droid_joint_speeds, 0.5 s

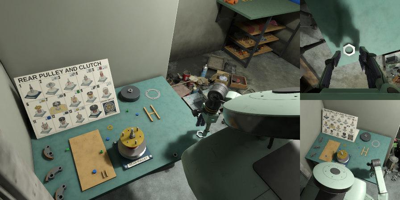R joints 114 99 -69 140 -68 96 -41, 440 -192 903, 0 0 -100, 94 -34 0, 52. Torso joints 611. Base. Camera 51 379 1699, 60 -37 -71, -46 -88 7

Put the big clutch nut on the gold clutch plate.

[0.02, -0.03, -0.06, 0.04, -0.07, -0.03, 0.00, 0.56, 0.000, 0.000, 0.000, 0.000]
